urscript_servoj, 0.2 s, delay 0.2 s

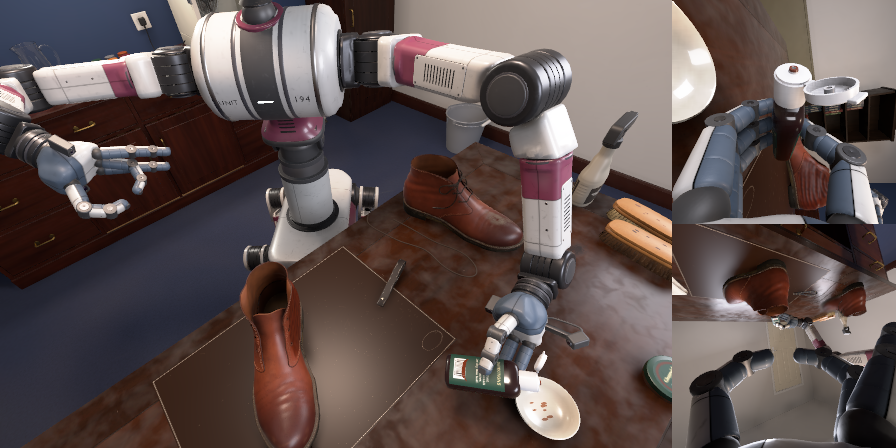R joints 117 75 87 120 -45 -52 -131, 508 -173 287, 14 82 -56, -97 22 7, 20, tips 0 -20 129, 23 103 129, 0 18 130, -23 103 129. L joints 119 41 -5 77 97 -74 5, 688 418 79, 80 -58 -13, -7 -32 95, 23, tips 0 23 144, 23 -17 146, 0 -18 146, -23 -17 146. Torso joints 136. Camera 905 250 631, -69 -13 -71, -9 99 -9
servoj([2.0494, 1.3097, 1.5158, 2.0910, -0.7927, -0.9070, -2.2950]) # right
rq_move(215) # right
set_thumb([0.000, -0.020, 0.129]) # right
set_index([0.023, 0.103, 0.129]) # right
set_middle([0.000, 0.018, 0.130]) # right
set_ring([-0.023, 0.103, 0.129]) # right
servoj([2.0781, 0.7194, -0.0870, 1.3525, 1.6960, -1.2917, 0.0899]) # left
rq_move(209) # left
set_thumb([0.000, 0.023, 0.144]) # left
set_index([0.023, -0.017, 0.146]) # left
set_middle([0.000, -0.018, 0.146]) # left
set_ring([-0.023, -0.017, 0.146]) # left
set_torso([0.136])

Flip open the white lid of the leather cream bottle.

servoj([2.0493, 1.3090, 1.5153, 2.0906, -0.7936, -0.9067, -2.2943]) # right
set_index([0.023, 0.102, 0.129]) # right
servoj([2.0314, 0.7272, -0.0415, 1.3283, 1.6886, -1.2813, 0.3984]) # left
rq_move(239) # left
set_thumb([0.000, -0.012, 0.125]) # left
set_index([0.023, 0.003, 0.138]) # left
set_middle([0.000, 0.003, 0.138]) # left
set_ring([-0.023, 0.002, 0.138]) # left
